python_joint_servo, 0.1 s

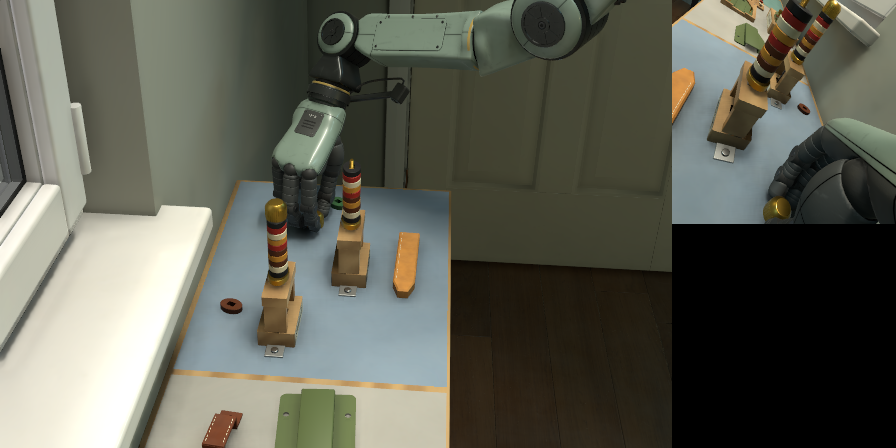R joints 9 27 50 38 -82 -101, 609 36 21, 0 0 -100, 10 99 0, 19, tips 20 36 149, 31 74 150, 8 73 150, -13 48 79. Torso joints 772. Camera 33 1152 813, 37 -76 -54, -90 -43 0
arm.servo_j([0.164, 0.472, 0.876, 0.655, -1.429, -1.755])
arm.gripper.move(0.019)
arm.move_thumb(0.020, 0.036, 0.149)
arm.move_index(0.031, 0.074, 0.150)
arm.move_middle(0.008, 0.073, 0.150)
arm.move_ring(-0.013, 0.048, 0.079)
torso.move(0.772)

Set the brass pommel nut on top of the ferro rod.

arm.servo_j([0.153, 0.434, 1.004, 0.650, -1.489, -1.717])
arm.gripper.move(0.003)
arm.move_thumb(0.021, 0.049, 0.146)
arm.move_index(0.030, 0.070, 0.148)
arm.move_middle(0.008, 0.067, 0.148)
arm.move_ring(-0.013, 0.048, 0.076)
